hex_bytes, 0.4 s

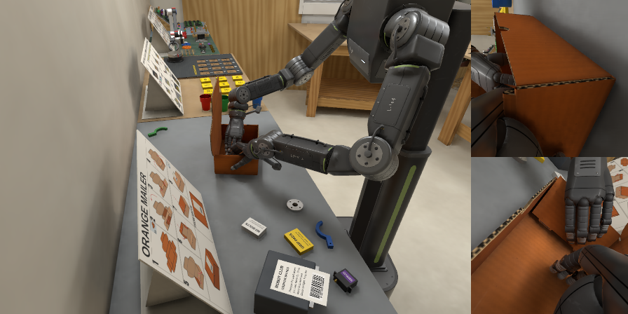R 6 649 997, -1 100 -1, -17 -1 -99, 81, tips 12 -11 103, 18 89 104, 3 90 105, -11 90 102, -24 88 86. L -11 629 862, -69 72 -6, 3 -5 -100, 23, tips 12 -26 103, 18 -63 105, 3 -60 105, -10 -57 102, -24 -59 92. Base. Camera 1463, 0 57 82, 100 1 0

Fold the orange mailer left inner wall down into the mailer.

8037FC7FE8008008000008008008008008008008008008008008008008008008007FE8038067F57F97F9ED18037D07F67F882F7F48008257FB80080E800800800800800800800
